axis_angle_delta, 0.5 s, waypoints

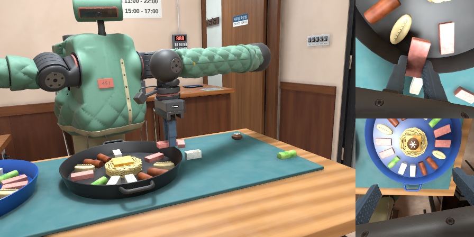R 535 -570 290, 0 0 -100, 0 -100 0, 110. L 698 -84 83, 0 1 -100, -97 25 0, 24. Base. Camera 1332 -498 313, -80 56 -22, 58 81 -5

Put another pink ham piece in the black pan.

right position: 0.0 0.1 0.0; rotation: -0.98 0.07 0.21 0.1
left position: -1.3 -1.4 -1.4; rotation: -0.70 0.71 -0.11 0.2; gripper: 2.2
base: 0.0 0.0 0.0
